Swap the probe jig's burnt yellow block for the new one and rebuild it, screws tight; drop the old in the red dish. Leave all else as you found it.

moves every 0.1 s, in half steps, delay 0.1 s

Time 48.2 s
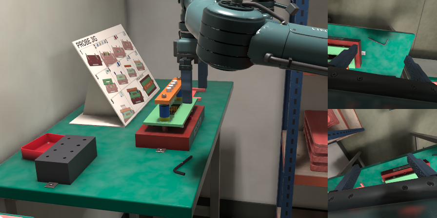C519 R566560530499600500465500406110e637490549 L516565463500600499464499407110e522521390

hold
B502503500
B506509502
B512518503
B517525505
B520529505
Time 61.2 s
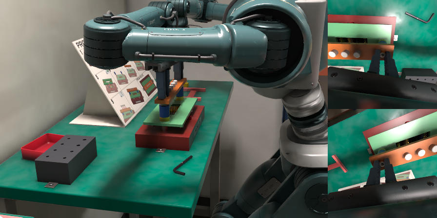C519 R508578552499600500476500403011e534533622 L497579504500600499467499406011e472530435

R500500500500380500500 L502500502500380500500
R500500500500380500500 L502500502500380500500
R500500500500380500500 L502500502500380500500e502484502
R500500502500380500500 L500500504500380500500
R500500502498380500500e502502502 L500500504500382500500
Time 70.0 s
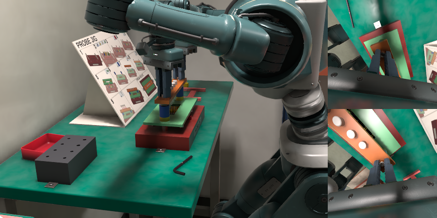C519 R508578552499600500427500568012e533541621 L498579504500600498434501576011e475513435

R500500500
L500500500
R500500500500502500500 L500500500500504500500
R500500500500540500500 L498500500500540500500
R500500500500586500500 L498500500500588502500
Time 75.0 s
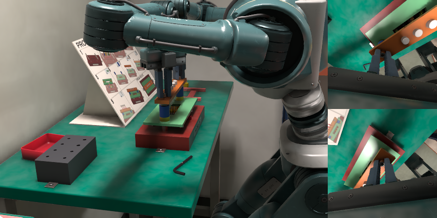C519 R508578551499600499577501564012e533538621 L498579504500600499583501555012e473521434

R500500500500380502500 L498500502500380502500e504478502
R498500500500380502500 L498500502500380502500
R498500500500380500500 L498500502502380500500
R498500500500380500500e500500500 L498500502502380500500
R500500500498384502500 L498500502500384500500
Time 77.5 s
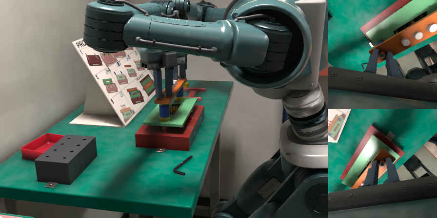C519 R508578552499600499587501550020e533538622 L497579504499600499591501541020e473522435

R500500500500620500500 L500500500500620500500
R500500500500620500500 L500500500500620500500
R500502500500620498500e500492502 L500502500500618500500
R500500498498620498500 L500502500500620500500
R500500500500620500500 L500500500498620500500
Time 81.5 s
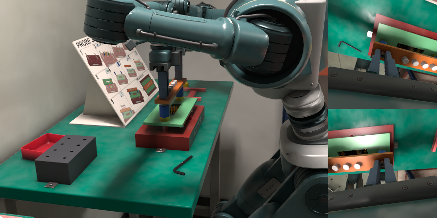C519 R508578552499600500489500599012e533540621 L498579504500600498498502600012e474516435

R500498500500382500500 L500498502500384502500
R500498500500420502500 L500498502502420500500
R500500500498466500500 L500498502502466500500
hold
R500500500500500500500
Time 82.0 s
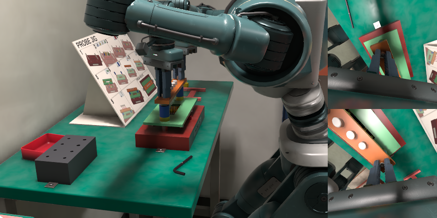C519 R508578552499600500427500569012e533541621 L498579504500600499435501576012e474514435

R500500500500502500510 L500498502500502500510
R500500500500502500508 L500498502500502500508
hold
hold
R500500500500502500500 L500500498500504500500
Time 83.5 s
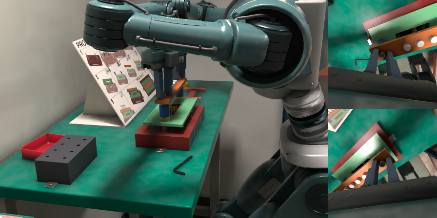C519 R508578552499600500574501568020e533538621 L498579504500600499580501560020e473522435

R500500500500620498500 L500500500500620502500
R500500500500620498500e500488500 L500500500500620502500
R500500500500620500500 L500500500500620500500
R500500500500620500500 L500500500498620500500
R500502500498620500500 L500500500500620500500
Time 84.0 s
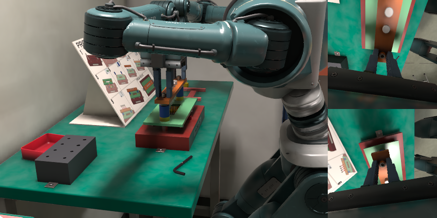C519 R508578552499600500593501464020e534536622 L498579504499600499589500455020e472525435

R500500500500620498500e502490502 L500500500500620500500e500508498
R500500500500620498500 L500500498500620500500
R500500500500620500500 L500500500498620500500
R500500500500620500500 L500500500498618500500
R500500500500620500500 L500502500500620500500
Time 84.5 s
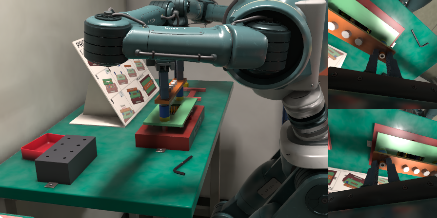C519 R508578552499600500510500400020e534534622 L498579504500600499500499400020e472529435

R500500500500620500500e502490502 L500502500500620500500
R500500500498620500500 L500500500500620500500
R500500500498620500500 L500500500500620500500
R500500500500616498480e502486502 L500500500500618500480
R500500500500580498500 L500500500500580500500
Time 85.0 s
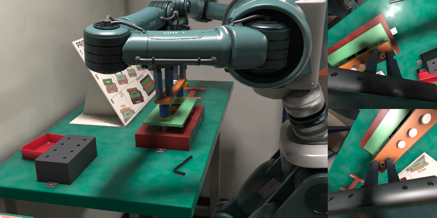C519 R508578552498600499415498447020e535532622 L498579504500600499410499456020e471533435

R500500500500534500500 L500500500500532500500
hold
R500500500500496500500 L500500500500496500500
R500500500500458500500 L500500500500460500500
R500500500500412500500 L500500500500414500500
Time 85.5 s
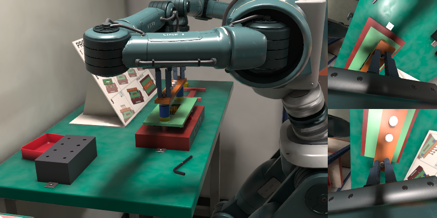C519 R508578552499600500402499480012e535531622 L497579504500600499401500489012e471533435

R500500500500388500500 L500500500500386500500e502484502
R502500500500382502500 L500500500500380500500
R502500500500380502500 L500500500500380500500
R502500500500378500500e500506502 L500500500500380500500
R502500500500378500500 L500500500500380500500
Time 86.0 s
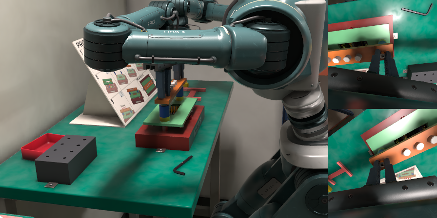C519 R508578552499600500461499408012e534534622 L497579504500600499452499412012e472531435

R502500500500380500500 L500500500500380500500
R502500500500380500500 L500500500500380500500e502484500
R502500500500380500500 L500500500500380500500
R502500502500380500500e500502500 L500500500500380500500
R502500502500380502500 L500500500500380500500
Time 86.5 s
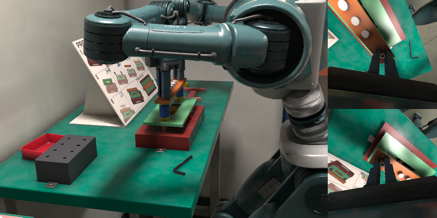C519 R508578551499600499565500424012e534536622 L497579504500600499557499418012e472527435

R500500502500380502500 L500500500500380500500
R500500502502380502500 L500500500500380500500
R500500502502380502500 L500500500502380500500e504482496
R500500502500380502500 L500500500502382500500
R500500502500380502500 L500500502500380500500
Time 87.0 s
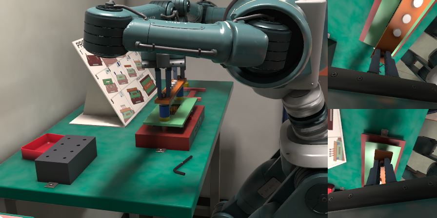C519 R508578551499600499597501524012e534538622 L498579504500600499599500515012e472524435

R500500502500382502500e502502502 L500500502500380500500
R500500502500380502500 L500500502500380500500
R500500500500380502500 L500500502500380500500e504478500
R500500500500380502500 L500500502500380500500
R500500500500380502500 L500500500500380500500
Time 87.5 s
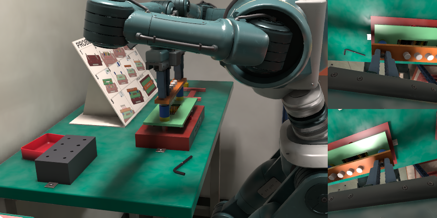C519 R508578552499600499510501599012e533540621 L498579504500600499520501598012e473518435

R500500500500380500500 L500500500500380500500
R500500500500384500500e500502500 L500498500500384500500e506478500
R500498500500420500500 L500496502500420500500
R500494500500466502500 L500494500
L500496500500494500500
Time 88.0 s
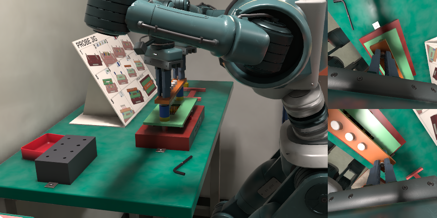C519 R508578552499600499430500571012e533541621 L498579504500600498437501577012e474514435

R500498500500500500500 L500498500
hold
hold
R500500500500500500512 L500476500
R500496500 L498454498
R500480502 L485458491500504500500
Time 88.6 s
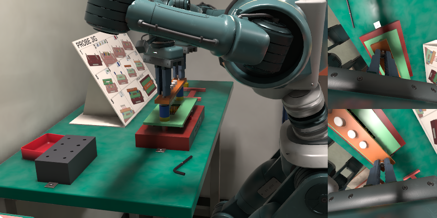C519 R508577552499600500427500569012e533540621 L498576504500600498435501576012e475513434

R500464504500502500500e502466504 L468476483500510500500
R501464516500514500500 L441500469500520500500
R505472532500528500500e534472521 L422520456500526500500
R509482555500546498500e559482535 L407534447500530500500
R510488575500562498500 L401538444500534502500
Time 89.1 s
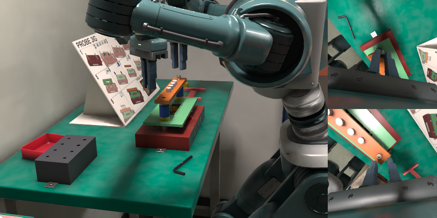C519 R509570555499600500435499576024e536534623 L486572498500600499445501584012e477515425

R513492589500572500500 L397542442498536502500
R516494595500576500500 L397544442498534502500
R516492597500578498500 L397544444498534502500
R514492595500578498500 L401542444498534502500
R513492591502574500500 L414538453500532502500e505516486
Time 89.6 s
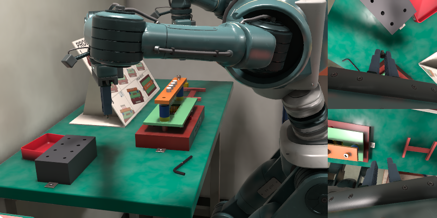C519 R512567579499600499495501600024e561533633 L459583483500600499474501597012e480525412

R513494587502570500500 L431534464500526502500
R512494569500556500500 L458532477500516502500
R508496550500540500500 L479532490
R504498526502520500500 L494520497
R501500510
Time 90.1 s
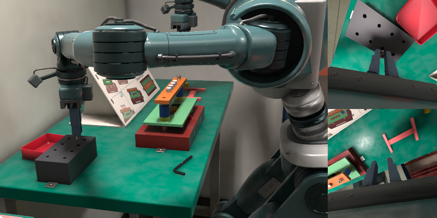C519 R515565599499600499550502587024e578534635 L444592474500600499492501600012e480530410

hold
R500500500500500500500
R500500498
hold
L500502502
L502506504
L502510504
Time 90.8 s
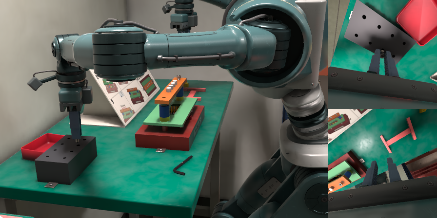C519 R515565600499600500552501585024e579534635 L444593475499600499492501600012e480530410

L502510502
L502510500
L500510500
L500510500
L500512500
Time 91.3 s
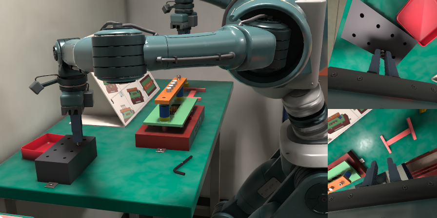C519 R515565600499600500552501585024e579534635 L444596475499600499492501600012e480531410

L500510500
L500510500
L500508500498500500500
hold
hold
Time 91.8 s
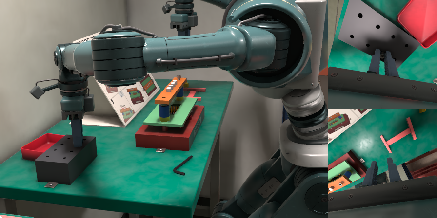C519 R515565600499600500552501585024e579534635 L444599475499600499492501600012e479532411

hold
L500500500500500500514
hold
hold
hold
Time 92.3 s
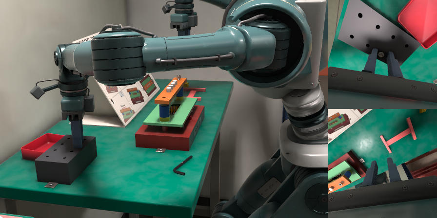C519 R515565600499600500552501585024e579534635 L444599475499600498492502600026e479532411

L500486500
L500464502
L509452511502502500500
L522456524502506498500
L538466545500510498500
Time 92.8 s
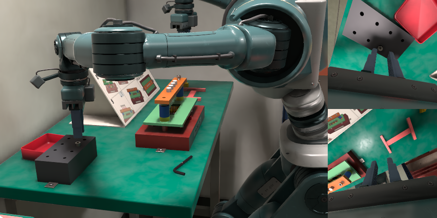C519 R515565600499600500552501585024e579534635 L446592477500600499494501600026e480530411

L556472568500516500500
L571476582500520500500e482480548
L577476588500520500500e479478564
L580476592500522498500e480478572
L580476592500522498500
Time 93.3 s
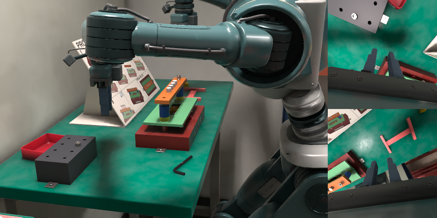C519 R515565600499600500552501585024e579534635 L462584496500600498510502600026e476525421

L580474590502522500500
L580476590502522500500
L580476590500522498500
L578476590500522498500
L580474592502522500500
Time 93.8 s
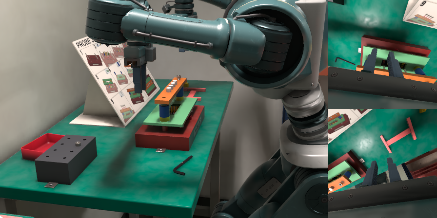C519 R515565600499600500552501585024e579534635 L485577523500600498532502595026e472519450

L580476590502520500500
L579482588500520498500
L577486586500522498500
L566494575502520500500
L551506556502514500500
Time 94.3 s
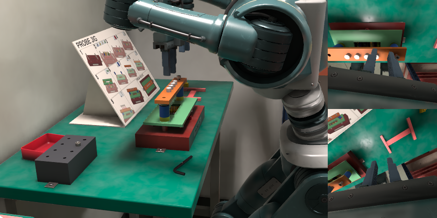C519 R515565600499600500552501585024e579534635 L504573544500600498548502587026e477517472

L531518536502508500500
L513532517
L502530506
L500516500
hold
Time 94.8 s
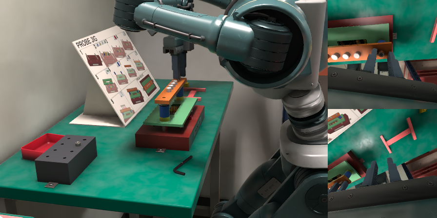C519 R515565600499600500552501585024e579534635 L509578551500600499553501585026e481519482

hold
hold
L498500498
L496500498500500500474
L498502498
hold
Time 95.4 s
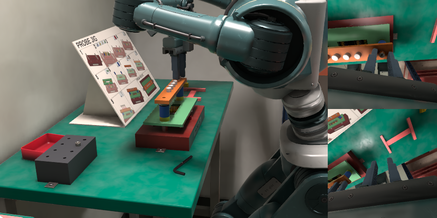C519 R515565600499600500552501585024e579534635 L509579550500600499553501585015e481520482

L500500500
hold
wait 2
L500498500
L500496500
L500496500
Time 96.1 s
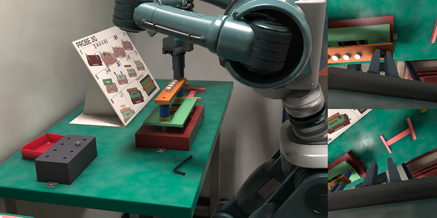C519 R515565600499600500552501585024e579534635 L509578550500600499553501585012e481519482

hold
hold
L500476498
L498456496
L491456491500502500500
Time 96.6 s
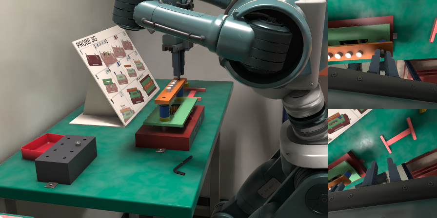C519 R515565600499600500552501585024e579534635 L509575550500600499553501585012e481518482

L480468480500506500500
L463486463500510498500
L447502446498514500500
L434516431498518500500
L426524424500522500500
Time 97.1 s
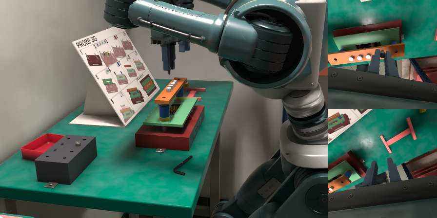C519 R515565600499600500552501585024e579534635 L500570541500600499560501580012e477516472

L421528420500522500500
L423530418498522500500
L423528418498522502500
L423528418500522502500
L421528420500522500500
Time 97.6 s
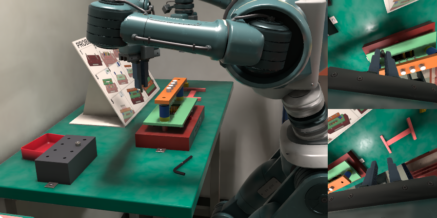C519 R515565600499600499552501585024e579534635 L480577519500600499575501566012e472523448

L421528418498522500500
L423528418498522502500
L425528420498522502500e514510429
L423528420500522500500
L426526424500522500500
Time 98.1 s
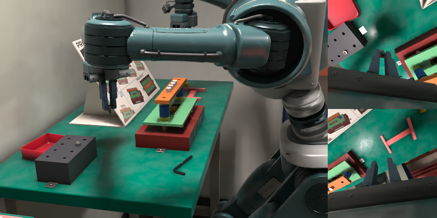C519 R515565600499600500552501585024e579534635 L459585497500600498587501549012e474528426

L438526433498520500500
L454526450498514500500
L472528472500508502500
L489528489
L498518498
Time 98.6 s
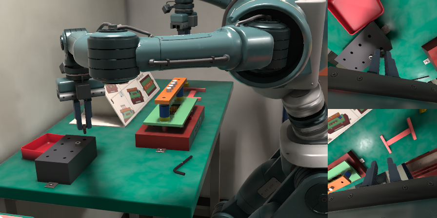C519 R515565600499600500552501585024e579534635 L447592484500600499593501537012e477532416

hold
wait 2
L500502500
L500506498
L500510498
L500510498
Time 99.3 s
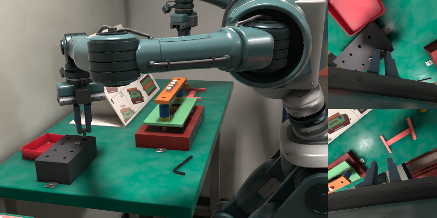C519 R515565600499600500552501585024e579534635 L447594483500600499593501537012e477534416

L500510500
L500508500
L500508500
L500510500
L500510500
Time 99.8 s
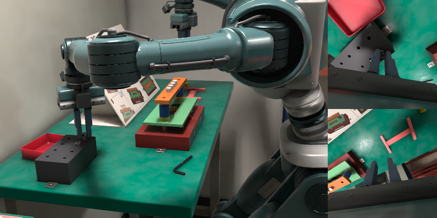C519 R515565600499600500552501585024e579534635 L447597483500600499593501537012e477535416

L498510500
L498508500
L500504500
hold
hold
R500478502
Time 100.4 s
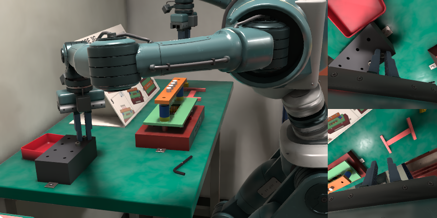C519 R515565600499600500552501585024e579534635 L446599483500600499593501537012e477536416

R500460504500502498525
R499466512500510500500
R500490524500520500500
R502518544500538500500
R503544562500554498500
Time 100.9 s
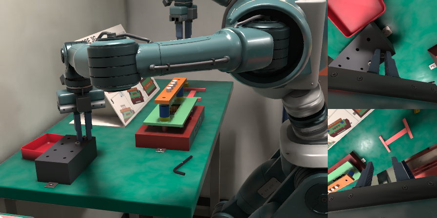C519 R515560603499600499559501581048e578533635 L446599483500600499593501537012e477536416

R502562578500568498500
R503570588500576500500
R504572592502580500500
R504574594502580500500
R504574594500580500500
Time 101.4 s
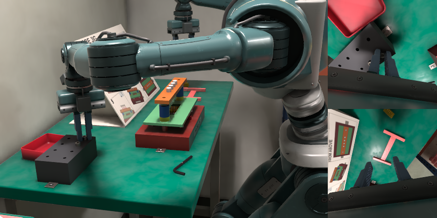C519 R516575624500600499595501531049e589535634 L447599483500600499593501537012e477536416

R503572590500578500500
R503568582502574500500
R502560568502564500500
R501550542502538500500
R500538520
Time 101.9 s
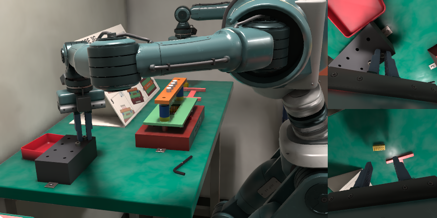C519 R516594646500600499593500463049e591536634 L447599483500600499593501537012e477536416

R498520506500502502500
R498506500500500502500
hold
hold
R500514500
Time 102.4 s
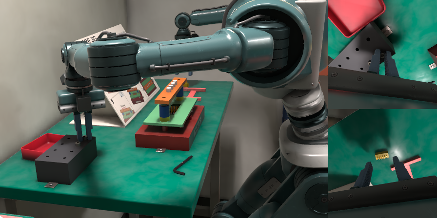C519 R516599649499600499590501457049e590537634 L447599483500600499593501537012e477536416

R500528502500502500500
R500534502500504500500
R500534502
R500534502500502500500
R500530502500502500500
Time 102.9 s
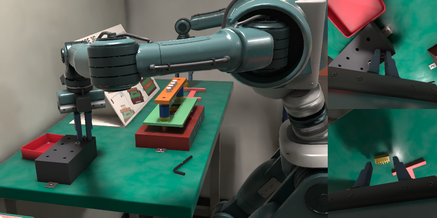C519 R516606649499600499590501456049e590538634 L447599483500600499593501537012e477536416

R500518500
hold
R500500500
hold
R500500500500500500460
R500500500500500500460
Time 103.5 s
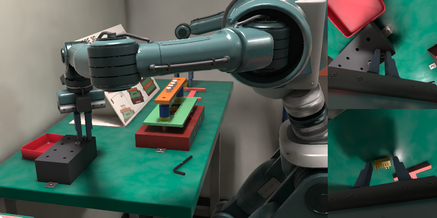C519 R516610649499600499589501455049e589538634 L447599483500600499593501537012e477536416

R500500500500500500460
R500500500500500500462
hold
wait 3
R500476500
R498456496
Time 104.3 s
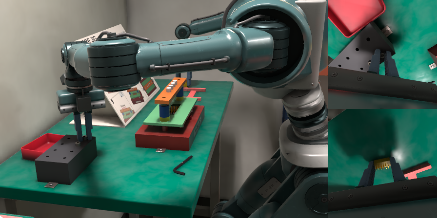C519 R516610649499600499589501455035e589538634 L447599483500600499593501537012e477536416

R492454481
R485466463
R473478438500496500500
R463486415500494500500
R459490397500494500500
